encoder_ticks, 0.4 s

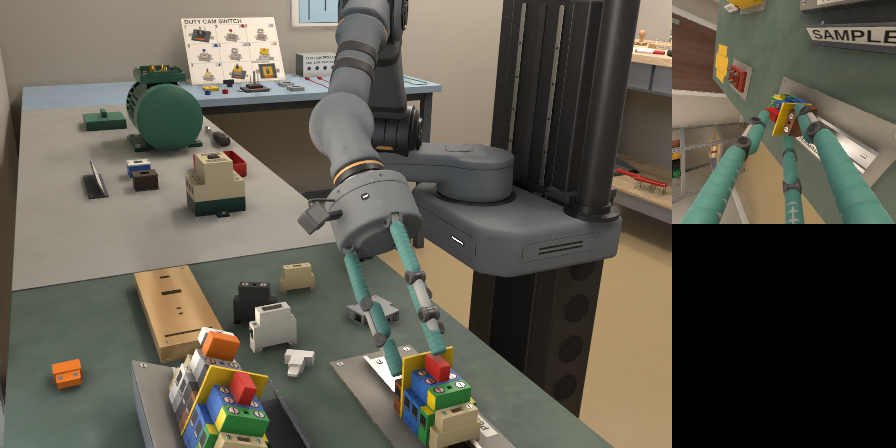R joints 31 -84 34 98 73 31 96, 430 453 72, 1 76 -65, 87 -33 -37, 47. Torso joints 575. Base. Camera 756 975 437, -37 -86 -35, -92 40 1
2401,1091,2434,3160,2874,2405,3143,47,575,0,0,2048

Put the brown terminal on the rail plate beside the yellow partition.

2402,1089,2433,3162,2877,2403,3141,62,576,0,0,2048
